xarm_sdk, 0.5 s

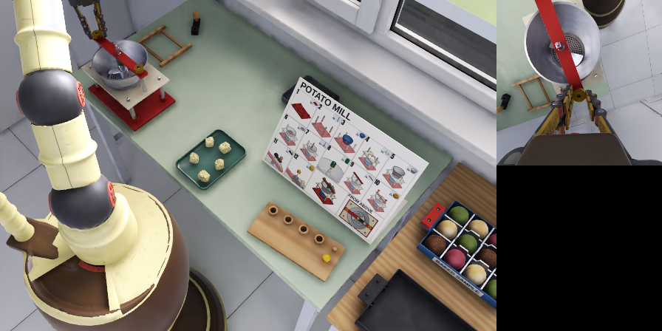R 631 353 233, -1 0 -100, -74 67 1, 27. Base. Camera -286 -476 1254, 50 18 -85, 33 -94 0
arm.set_servo_cartesian([630.7, 353.1, 233.3, 179.6, -0.2, -132.1])
arm.set_gripper_position(175)
base.move(0.0, 0.0, 0.0)

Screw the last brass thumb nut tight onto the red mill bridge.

arm.set_servo_cartesian([630.2, 353.0, 233.8, 179.1, 0.3, -79.3])
arm.set_gripper_position(240)
base.move(-0.1, -0.2, 0.0)
